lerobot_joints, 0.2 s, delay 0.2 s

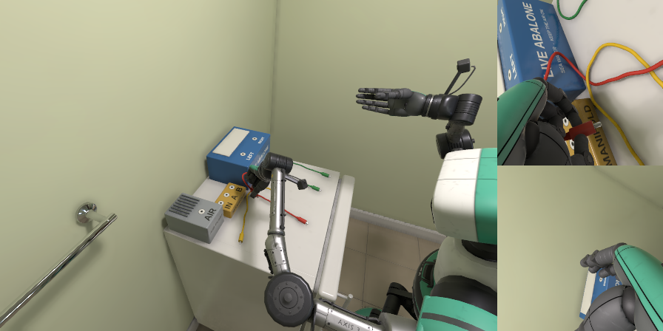R joints 104 72 -26 138 -116 89 -20, 454 -218 1262, 80 59 7, 58 -75 -32, 96, tips 15 -12 123, 21 106 124, 4 106 125, -13 107 122, -28 104 102. L joints 103 22 -68 80 60 -80 -17, 674 48 934, 33 41 -85, -51 84 20, 1, tips 17 -35 106, 18 -58 108, 6 -45 63, -10 -42 56, -22 -42 51. Torso joints 127. Base. Camera 293 526 1553, 49 -60 -63, -78 -63 -1
{"right_j1.pos": 104.5, "right_j2.pos": 72.1, "right_j3.pos": -26.0, "right_j4.pos": 137.9, "right_j5.pos": -116.1, "right_j6.pos": 89.5, "right_j7.pos": -19.8, "right_grip.pos": 100, "right_thumb_x.pos": 14.9, "right_thumb_y.pos": -12.0, "right_thumb_z.pos": 123.1, "right_index_x.pos": 21.1, "right_index_y.pos": 105.6, "right_index_z.pos": 124.2, "right_middle_x.pos": 3.9, "right_middle_y.pos": 106.3, "right_middle_z.pos": 125.3, "right_ring_x.pos": -12.6, "right_ring_y.pos": 106.7, "right_ring_z.pos": 121.6, "right_little_x.pos": -28.1, "right_little_y.pos": 104.4, "right_little_z.pos": 102.2, "left_j1.pos": 103.0, "left_j2.pos": 21.8, "left_j3.pos": -68.1, "left_j4.pos": 80.1, "left_j5.pos": 60.4, "left_j6.pos": -80.3, "left_j7.pos": -16.8, "left_grip.pos": 1, "left_thumb_x.pos": 17.5, "left_thumb_y.pos": -35.0, "left_thumb_z.pos": 105.8, "left_index_x.pos": 18.4, "left_index_y.pos": -57.6, "left_index_z.pos": 107.5, "left_middle_x.pos": 6.4, "left_middle_y.pos": -44.7, "left_middle_z.pos": 63.0, "left_ring_x.pos": -10.0, "left_ring_y.pos": -42.1, "left_ring_z.pos": 56.1, "left_little_x.pos": -22.0, "left_little_y.pos": -42.0, "left_little_z.pos": 50.8, "t1.pos": 127.4, "forward.pos": 0.0, "left.pos": 0.0, "turn_left.pos": 0.0}

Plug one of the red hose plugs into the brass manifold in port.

{"right_j1.pos": 104.5, "right_j2.pos": 72.1, "right_j3.pos": -26.0, "right_j4.pos": 137.9, "right_j5.pos": -116.1, "right_j6.pos": 89.5, "right_j7.pos": -19.8, "right_grip.pos": 100, "right_thumb_x.pos": 14.9, "right_thumb_y.pos": -12.0, "right_thumb_z.pos": 123.1, "right_index_x.pos": 21.1, "right_index_y.pos": 105.6, "right_index_z.pos": 124.3, "right_middle_x.pos": 3.9, "right_middle_y.pos": 106.3, "right_middle_z.pos": 125.3, "right_ring_x.pos": -12.6, "right_ring_y.pos": 106.7, "right_ring_z.pos": 121.6, "right_little_x.pos": -28.1, "right_little_y.pos": 104.3, "right_little_z.pos": 102.2, "left_j1.pos": 104.9, "left_j2.pos": 23.8, "left_j3.pos": -72.8, "left_j4.pos": 80.0, "left_j5.pos": 44.9, "left_j6.pos": -76.3, "left_j7.pos": -12.6, "left_grip.pos": 0, "left_thumb_x.pos": 20.9, "left_thumb_y.pos": -59.0, "left_thumb_z.pos": 90.2, "left_index_x.pos": 24.5, "left_index_y.pos": -33.7, "left_index_z.pos": 89.5, "left_middle_x.pos": 6.5, "left_middle_y.pos": -44.8, "left_middle_z.pos": 62.9, "left_ring_x.pos": -10.1, "left_ring_y.pos": -42.2, "left_ring_z.pos": 56.0, "left_little_x.pos": -21.5, "left_little_y.pos": -41.6, "left_little_z.pos": 51.0, "t1.pos": 127.5, "forward.pos": 0.1, "left.pos": 0.1, "turn_left.pos": 0.0}
